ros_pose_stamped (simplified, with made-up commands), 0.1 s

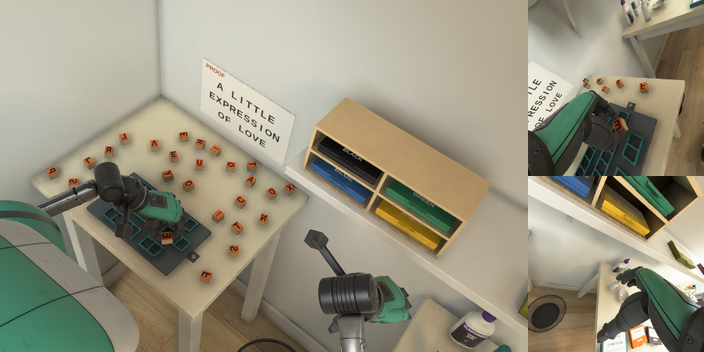R 543 -54 274, 0 0 -100, 100 0 0, 96, tips 15 -12 123, 21 106 124, 4 106 125, -13 107 122, -28 104 102. L 340 342 69, 0 -1 -100, -97 26 0, 9, tips 15 -30 124, 15 -64 125, 7 -45 63, -10 -42 57, -22 -42 51. Base. Camera 132 -235 1060, 39 50 -77, 87 -47 13
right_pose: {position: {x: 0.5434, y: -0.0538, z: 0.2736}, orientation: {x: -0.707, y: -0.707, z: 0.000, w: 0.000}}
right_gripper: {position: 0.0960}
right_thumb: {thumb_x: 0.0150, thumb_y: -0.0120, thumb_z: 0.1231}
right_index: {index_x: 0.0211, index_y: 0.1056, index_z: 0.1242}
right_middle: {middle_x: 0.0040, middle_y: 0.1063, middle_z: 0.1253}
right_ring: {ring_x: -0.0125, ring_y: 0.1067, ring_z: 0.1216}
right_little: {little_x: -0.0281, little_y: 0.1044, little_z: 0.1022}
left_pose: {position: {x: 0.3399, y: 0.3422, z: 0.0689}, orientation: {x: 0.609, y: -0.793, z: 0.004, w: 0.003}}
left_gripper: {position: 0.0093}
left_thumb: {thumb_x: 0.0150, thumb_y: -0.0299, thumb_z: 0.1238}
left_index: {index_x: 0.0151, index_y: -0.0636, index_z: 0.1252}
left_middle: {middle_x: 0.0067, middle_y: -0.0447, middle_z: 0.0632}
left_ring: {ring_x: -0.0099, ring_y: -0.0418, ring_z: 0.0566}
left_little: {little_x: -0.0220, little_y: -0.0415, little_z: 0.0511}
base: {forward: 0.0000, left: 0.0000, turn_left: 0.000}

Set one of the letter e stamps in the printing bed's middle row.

right_pose: {position: {x: 0.5435, y: -0.0537, z: 0.2731}, orientation: {x: -0.707, y: -0.707, z: 0.000, w: 0.000}}
left_pose: {position: {x: 0.3370, y: 0.3891, z: 0.0674}, orientation: {x: 0.752, y: -0.659, z: 0.001, w: 0.000}}
left_gripper: {position: 0.0000}
left_thumb: {thumb_x: 0.0160, thumb_y: -0.0434, thumb_z: 0.1200}
left_index: {index_x: 0.0170, index_y: -0.0515, index_z: 0.1216}
left_middle: {middle_x: 0.0067, middle_y: -0.0452, middle_z: 0.0630}
left_ring: {ring_x: -0.0099, ring_y: -0.0423, ring_z: 0.0562}
left_little: {little_x: -0.0218, little_y: -0.0420, little_z: 0.0507}
base: {forward: 0.0001, left: -0.0001, turn_left: 0.000}
